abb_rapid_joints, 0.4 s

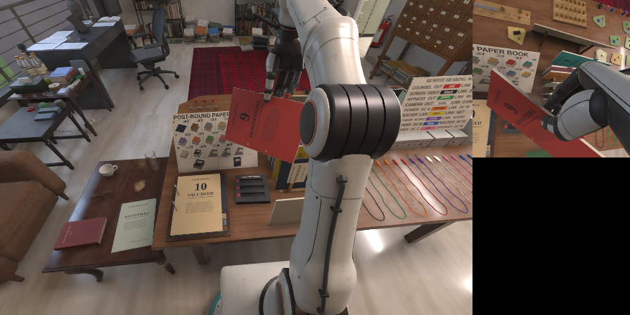R joints 5 21 61 -36 109 -10, 634 -11 442, -41 28 -87, 77 -41 -49, 0, tips 22 55 176, 29 77 178, 6 75 176, -18 71 172, -39 74 155. Torso joints 504. Base. Camera 22 150 802, 68 -5 -73, -8 -100 0
MoveAbsJ [4.7,21.2,61.2,-35.9,109.1,-10.0], vmax, fine, tool0;
g_MoveTo 0.1;
Set_thumb [21.6,54.5,176.1];
Set_index [29.0,77.1,178.1];
Set_middle [5.6,74.7,176.3];
Set_ring [-17.7,70.9,172.3];
Set_little [-39.0,74.4,155.2];
Set_torso [503.8];
Set_base [0.0,0.0,0.0];

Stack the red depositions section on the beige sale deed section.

MoveAbsJ [4.8,19.7,73.2,-27.7,116.2,3.3], vmax, fine, tool0;
g_MoveTo 0.0;
Set_thumb [22.6,81.6,165.1];
Set_index [28.2,59.6,171.1];
Set_middle [5.6,70.7,175.3];
Set_ring [-17.5,68.5,171.0];
Set_base [0.1,0.0,0.0];
